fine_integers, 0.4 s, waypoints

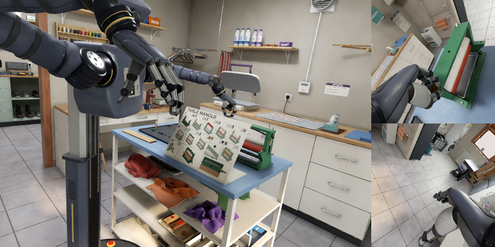R 391 -444 416, 0 0 -100, 100 0 0, 96, tips 15 -12 123, 21 106 124, 4 106 125, -13 107 122, -28 104 102. L 479 515 228, 1 0 -100, -94 -34 -1, 9, tips 21 -35 123, 29 -57 124, 3 -62 124, -10 -41 57, -21 -41 52. Base. Camera 579 -873 499, -24 94 -24, 96 27 10
39114,-44418,41637,-22207,-22218,-16,9600,1493,-1206,12305,2112,10565,12424,394,10633,12532,-1255,10669,12163,-2816,10436,10223,47882,51459,22784,-25595,18046,-113,929,2131,-3485,12330,2907,-5676,12405,313,-6151,12427,-973,-4063,5723,-2134,-4060,5176,0,0,0

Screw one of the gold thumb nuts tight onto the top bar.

39233,-44419,41596,-22208,-22211,0,9600,1492,-1200,12307,2112,10562,12425,393,10631,12533,-1256,10666,12164,-2816,10434,10224,48085,51560,22928,-22825,21391,-235,4,1406,-6454,10907,2097,-4452,11894,527,-4522,11587,-1023,-4265,5574,-2138,-4175,5064,8,0,-14
